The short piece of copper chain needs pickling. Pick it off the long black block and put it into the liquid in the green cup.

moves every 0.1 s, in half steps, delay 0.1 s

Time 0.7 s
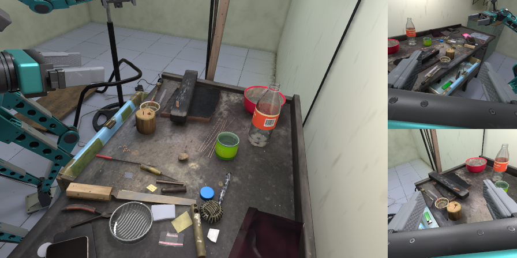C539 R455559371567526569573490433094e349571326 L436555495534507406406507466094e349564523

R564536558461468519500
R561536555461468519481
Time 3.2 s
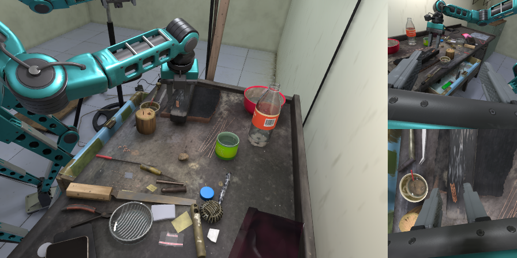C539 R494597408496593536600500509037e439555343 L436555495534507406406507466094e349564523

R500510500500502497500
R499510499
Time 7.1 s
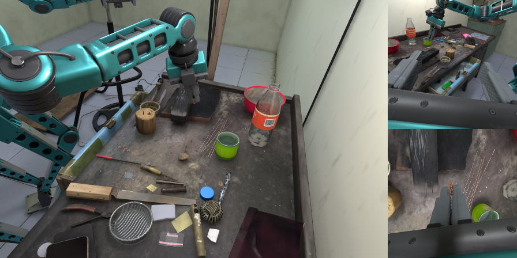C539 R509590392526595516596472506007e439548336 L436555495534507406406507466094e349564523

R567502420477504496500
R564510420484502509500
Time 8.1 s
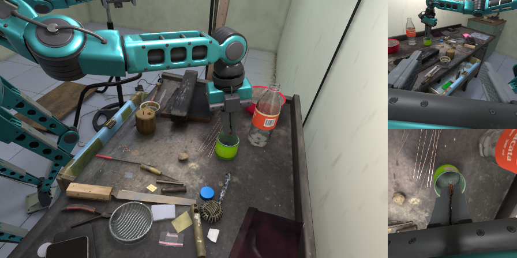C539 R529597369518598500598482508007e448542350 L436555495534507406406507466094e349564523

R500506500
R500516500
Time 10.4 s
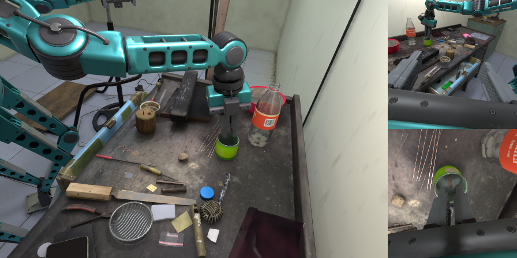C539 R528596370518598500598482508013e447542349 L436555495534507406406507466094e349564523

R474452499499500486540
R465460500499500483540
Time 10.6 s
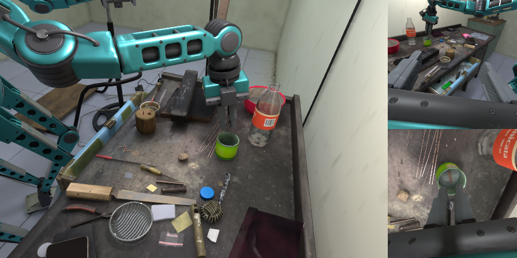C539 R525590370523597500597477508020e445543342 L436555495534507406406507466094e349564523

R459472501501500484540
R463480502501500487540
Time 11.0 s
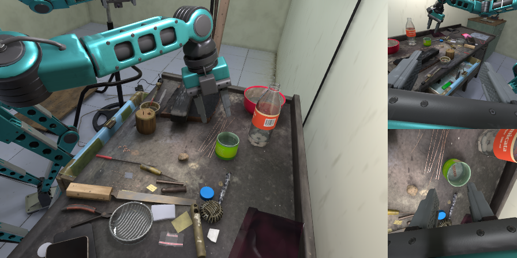C539 R518586369533594500594467508052e439543332 L436555495534507406406507466094e349564523

R490498502500500500538
hold
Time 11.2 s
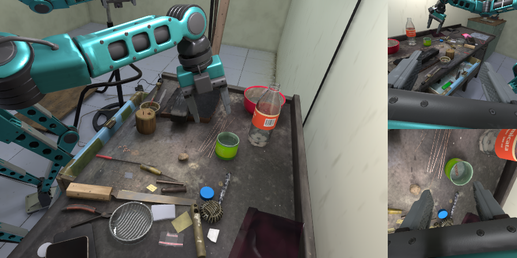C539 R516585370533594500594467508070e438543329 L436555495534507406406507466094e349564523

hold
hold
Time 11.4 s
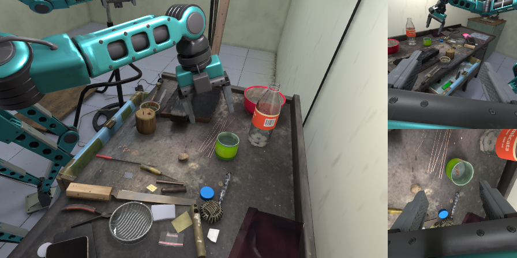C539 R516585370533594499594467508092e437543329 L436555495534507406406507466094e349564523

hold
R500500500
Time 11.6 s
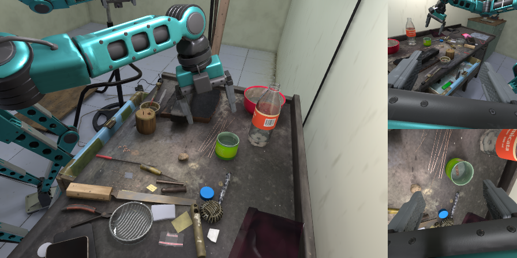C539 R516585370533594499594467508094e437543329 L436555495534507406406507466094e349564523

hold
hold
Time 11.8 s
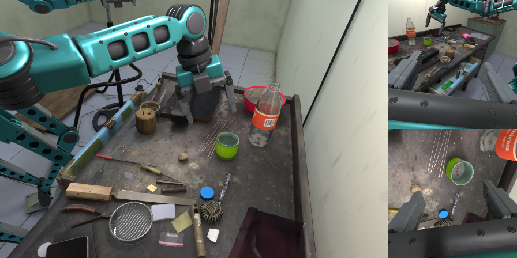C539 R516585370533594500594467508094e437543329 L436555495534507406406507466094e349564523

hold
hold
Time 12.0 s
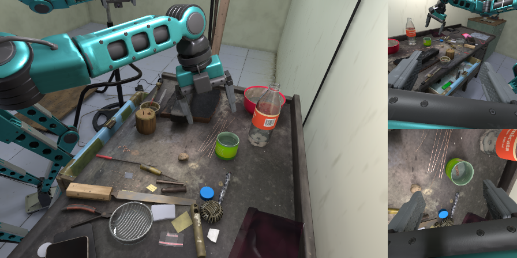C539 R516585370533594500594467508094e437543329 L436555495534507406406507466094e349564523

hold
hold
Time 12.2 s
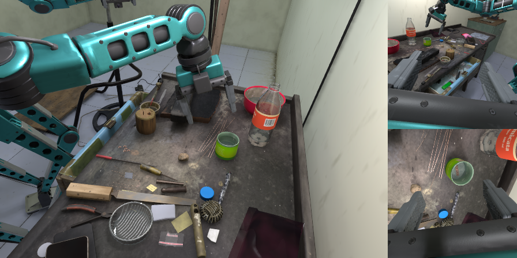C539 R516585370533594500594467508094e437543329 L436555495534507406406507466094e349564523

done
